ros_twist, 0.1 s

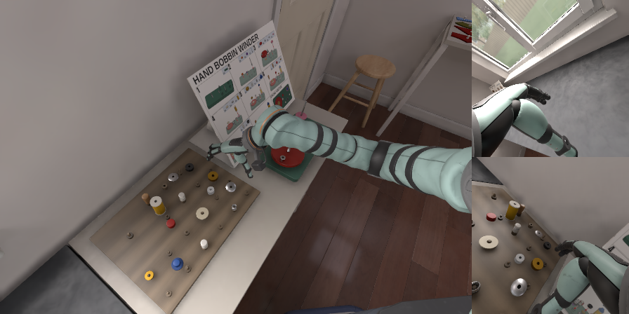R 376 -503 81, 6 12 -99, 84 -54 -1, 81, tips 12 -23 96, 18 102 96, 3 102 97. L 538 159 318, 0 0 -100, -100 0 0, 81, tips 13 10 103, 18 -89 104, 3 -90 105. Base. Camera 402 -136 612, -7 -60 -79, -100 8 3

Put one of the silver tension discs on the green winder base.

right_twist: {linear: {x: 0.235, y: -0.019, z: 0.005}, angular: {x: 0.14, y: -0.05, z: -0.02}}
right_gripper: {position: 0.081}
right_thumb: {thumb_x: 0.000, thumb_y: 0.000, thumb_z: 0.000}
right_index: {index_x: 0.000, index_y: 0.000, index_z: 0.000}
right_middle: {middle_x: 0.000, middle_y: 0.000, middle_z: 0.000}
left_twist: {linear: {x: 0.000, y: 0.000, z: 0.000}, angular: {x: 0.00, y: 0.00, z: 0.00}}
left_gripper: {position: 0.081}
left_thumb: {thumb_x: 0.000, thumb_y: 0.000, thumb_z: 0.000}
left_index: {index_x: 0.000, index_y: 0.000, index_z: 0.000}
left_middle: {middle_x: 0.000, middle_y: 0.000, middle_z: 0.000}
cmd_vel: {linear: {x: 0.000, y: 0.000}, angular: {z: 0.00}}
